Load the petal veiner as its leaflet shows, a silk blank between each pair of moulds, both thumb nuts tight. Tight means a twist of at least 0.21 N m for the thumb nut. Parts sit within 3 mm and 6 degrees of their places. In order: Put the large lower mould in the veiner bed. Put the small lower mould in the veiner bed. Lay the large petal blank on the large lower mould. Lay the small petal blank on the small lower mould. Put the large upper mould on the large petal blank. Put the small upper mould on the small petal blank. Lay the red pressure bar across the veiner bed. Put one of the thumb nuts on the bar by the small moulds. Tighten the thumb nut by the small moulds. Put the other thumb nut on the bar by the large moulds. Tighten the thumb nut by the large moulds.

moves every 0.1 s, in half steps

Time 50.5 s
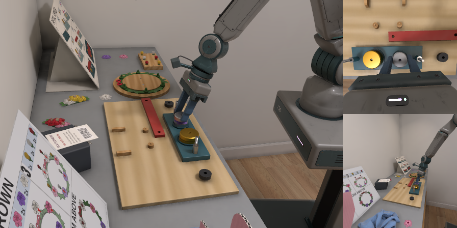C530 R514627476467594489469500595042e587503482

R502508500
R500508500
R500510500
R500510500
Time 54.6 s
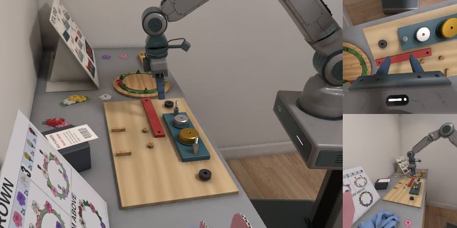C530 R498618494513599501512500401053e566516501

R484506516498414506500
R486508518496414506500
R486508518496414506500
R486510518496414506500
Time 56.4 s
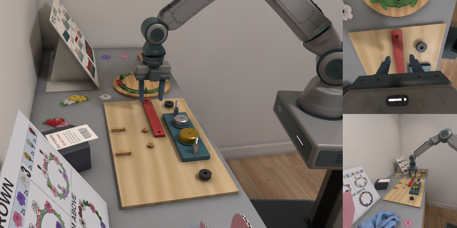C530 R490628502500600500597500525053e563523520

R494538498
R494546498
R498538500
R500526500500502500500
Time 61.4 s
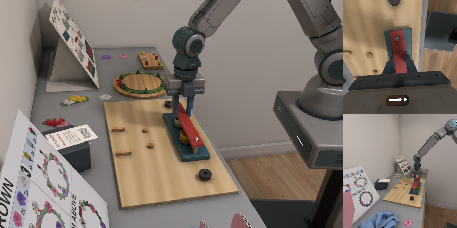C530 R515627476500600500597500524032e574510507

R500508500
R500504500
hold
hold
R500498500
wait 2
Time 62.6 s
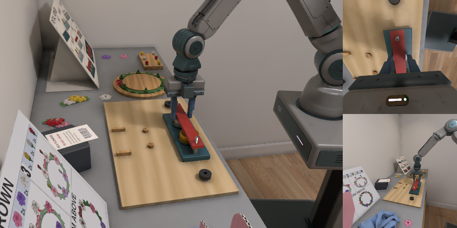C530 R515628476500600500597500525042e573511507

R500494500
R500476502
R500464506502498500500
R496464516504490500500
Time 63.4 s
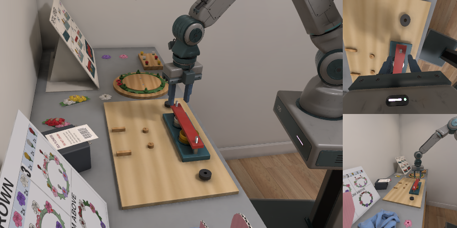C530 R512620487495600507586500552045e578507510

R481500560514444510503
R483500558514444510500
R483502556512444512503
R483506558510444514500
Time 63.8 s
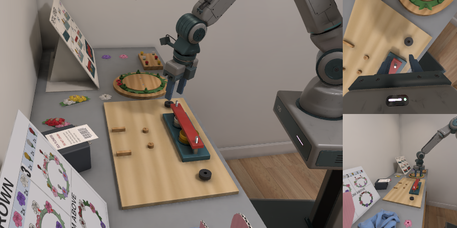C530 R508621499484598512559500581050e580506515

R483512558508446514500
R483522558506448514500
R485530550506454512500
R492534532504466510500
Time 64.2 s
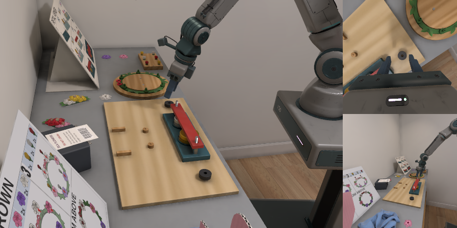C530 R505625510471595508527500596050e582507522

R496528514502480506500
hold
hold
hold
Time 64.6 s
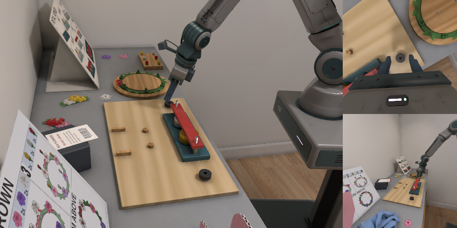C530 R505628511469595507522500598050e581508523

hold
hold
R498516502
R498530502
R498538502
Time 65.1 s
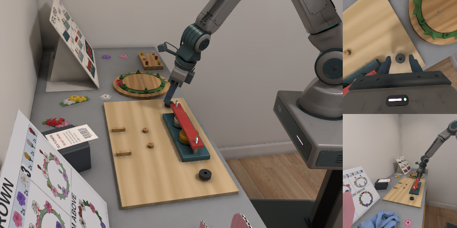C530 R505630511469595507522500598050e579510523

R502532500
R502522500
R500512500
hold
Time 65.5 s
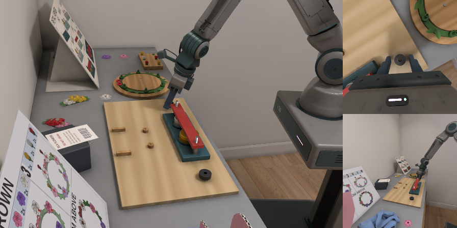C530 R505636511469595507522500598050e576512522

R500502500
hold
R500500500500500500473
R500500500
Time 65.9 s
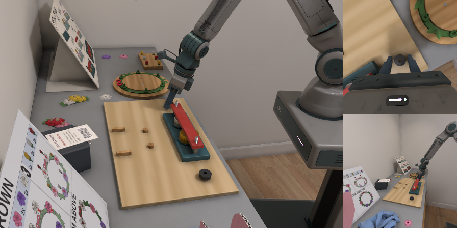C530 R505636511469595507522500598043e575512522

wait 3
R500500500500500500492
hold
hold
R500480498500498500500
R502460496500496500500
R504440492500492500500
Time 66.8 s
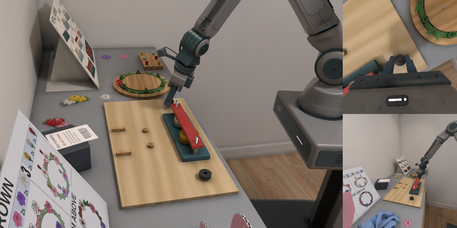C530 R505634511469595507521500598031e578510523

R508434484500490500500
R514438472500488500500
R520446458500488500500
R527460446500486500500
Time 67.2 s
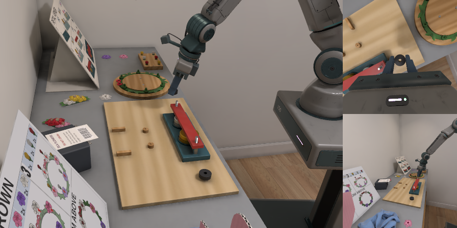C530 R507620505468595505513500599031e587504523

R531470438500486500500
R531484436498486500500
R529494440498488500500
R520506456
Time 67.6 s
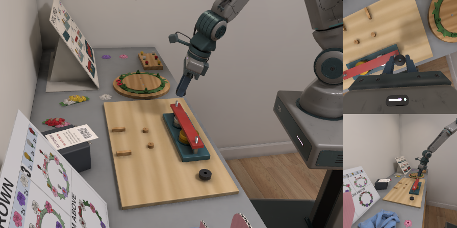C530 R513616493468595501504500600031e591501518

R512512474500496498500
R504512490
R502506498
hold
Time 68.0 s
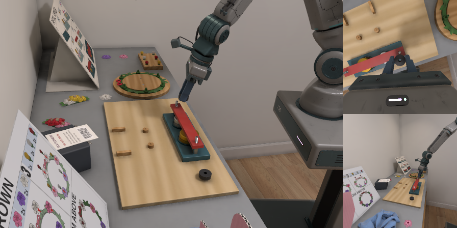C530 R515618490469595501502500600031e590501517

hold
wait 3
R498500500
R494500500
R490500500
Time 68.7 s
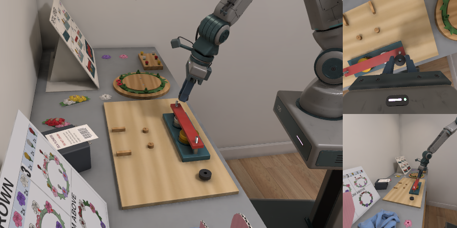C530 R515618490469595500502500600031e590501517

R490500500
R490500502
R490500502
R490502502
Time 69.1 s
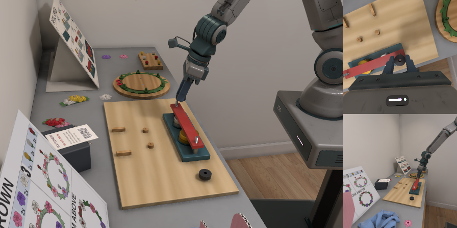C530 R513618490469595500502500600031e588502518

R490502500
R490500500
R490500500
R492502500
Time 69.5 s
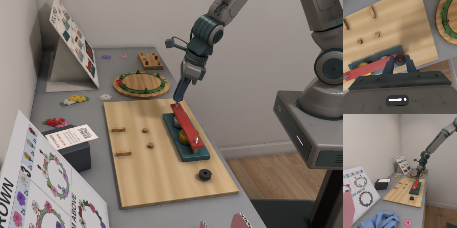C530 R511618490469595500502500600031e587503518

R496508500
R500510500
R502512500
R500510500
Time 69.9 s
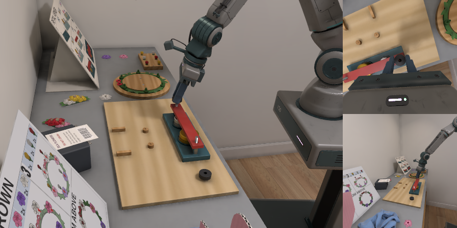C530 R510620490469595500502500600031e586504518

R500512500
R500512500
R500512500
R500508500
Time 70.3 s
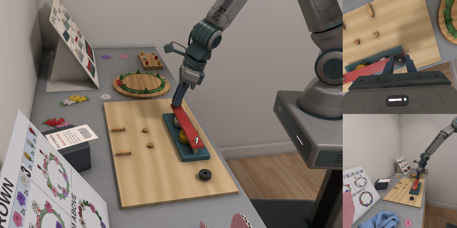C530 R510622490469595501502500600031e584504518

R500500500
hold
hold
hold
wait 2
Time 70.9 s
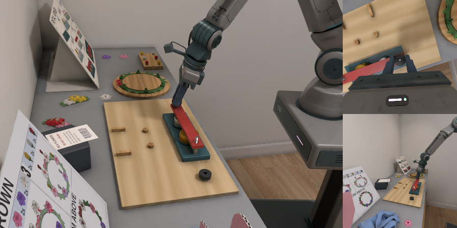C530 R510622490469595501502500600031e584504518

R500500500500500500511
hold
hold
hold
hold
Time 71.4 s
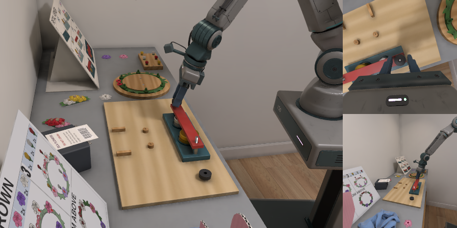C530 R510622490469595501502500600042e584504518

R502500500500500494500
R504502500500500482500
R504504502500500472500
R504504500498500470500
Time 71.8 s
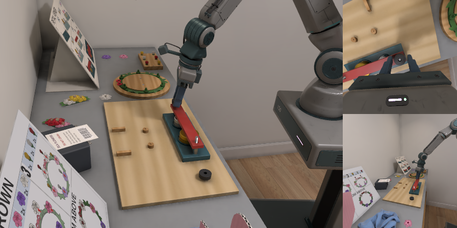C530 R511623490482598501502500600042e581507522

R504502500498500470500
R506500498500500470500
R504502500500480476500
R502502500500446488500
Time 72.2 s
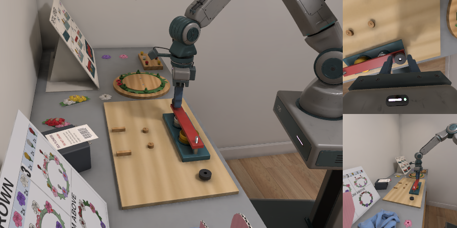C530 R512623490500600500493500600042e575514526

R500500502500444496500
R500500500500468500500
hold
R502500500500500500481
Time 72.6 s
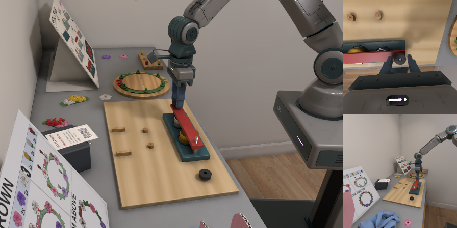C530 R512623490500600500472500596042e574516530

hold
hold
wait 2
R500500500500528500500
R500500500500574500500
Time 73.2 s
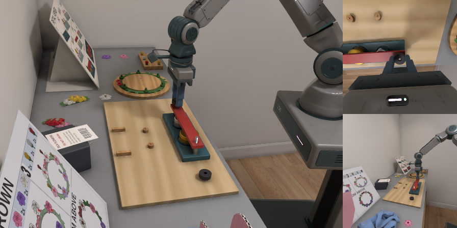C530 R512623490500600500473500596031e574515529

R500500500500608500500
R500500500502618500500
R500500500502618500500
R500500500500620500500
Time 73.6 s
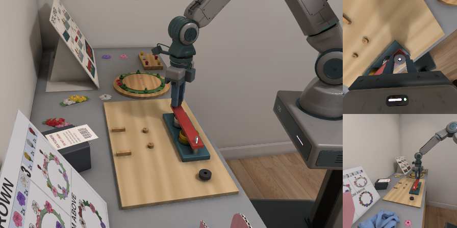C530 R512623490500600500544500590031e575512520

R502498502500620500500
R502498502502618500500
R502498502502618500500
R502498502500620500500
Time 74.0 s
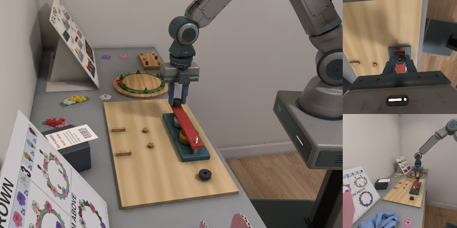C530 R511623489499600500599501517031e576509512

R502498502500620498500
R504498502500620498500
R504498502500618500500
R504498502500618498500
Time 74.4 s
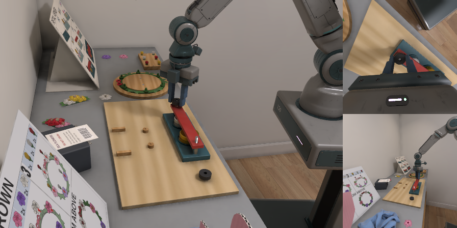C530 R511623489499600500584500446031e577507505

R504498502500618498500
R506498502502620498500
R506498502500620498500
R506498502500620498500
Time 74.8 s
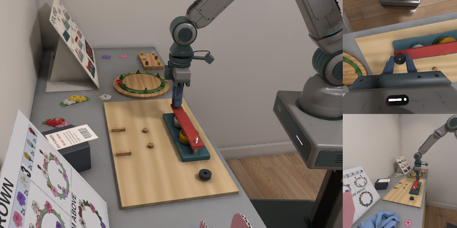C530 R511623490499600500506500400031e578507498

R506498502500618498500
R506498500500618498490
R506498500500618498500
R506496500500620498500
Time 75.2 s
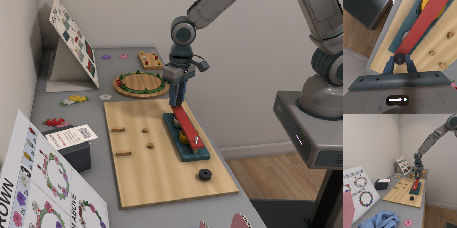C530 R511623490500600500430500428031e578507491

R504496500500620500500
R504496500500618500500
R504496500500618500500
R504496498500618500500
